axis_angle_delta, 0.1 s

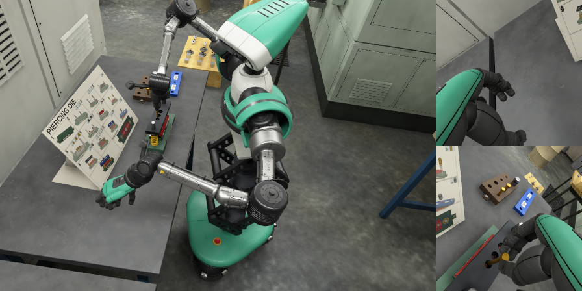R 381 -74 1039, -1 -3 -100, -1 -100 3, 5, tips 15 36 124, 24 57 125, 6 54 125, -10 43 56, -22 42 51. L 504 356 1004, 0 0 -100, -100 1 0, 54, tips 15 -12 124, 24 -81 126, 6 -82 126, -10 -40 66, -21 -39 59. Base. Camera 368 946 1849, -18 -69 -70, -98 15 11

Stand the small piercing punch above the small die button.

right position: -0.1 -0.1 0.0; rotation: 1.00 -0.03 0.02 0.9; gripper: 0.0; thumb: 0.1 0.8 -0.3; index: -0.1 -0.7 -0.3; middle: 0.0 -0.2 -0.1; ring: 0.0 0.0 0.1; little: 0.0 0.0 0.0
left position: 0.0 0.0 0.0; gripper: 5.4; thumb: 0.0 0.1 0.0; index: 0.0 0.0 0.0; middle: 0.0 0.0 0.0; ring: 0.0 0.0 0.0; little: 0.0 0.0 0.0
base: 0.0 0.0 0.0
